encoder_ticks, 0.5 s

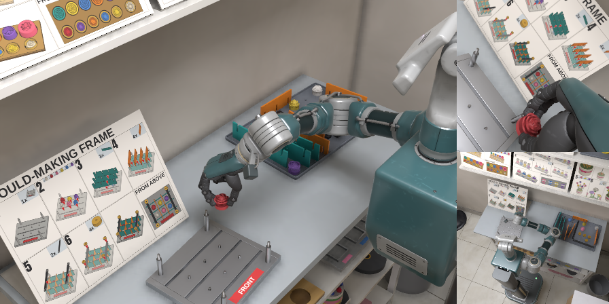R joints 71 11 -70 114 44 -96 61, 451 145 137, 0 -1 -100, 89 46 0, 23, tips 16 27 124, 24 63 125, 6 66 125, -10 43 56, -22 41 51. Torso joints 673. Base. Camera -220 868 1034, 53 -59 -61, -75 -66 -1
2857,2176,1247,3345,2545,953,2746,23,16,27,124,24,63,125,6,66,125,-10,43,56,-22,41,51,673,0,0,2048

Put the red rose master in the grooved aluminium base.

2955,1964,1128,3170,2563,1022,2846,8,16,37,121,23,57,123,6,62,124,-10,43,56,-21,40,52,673,0,0,2048
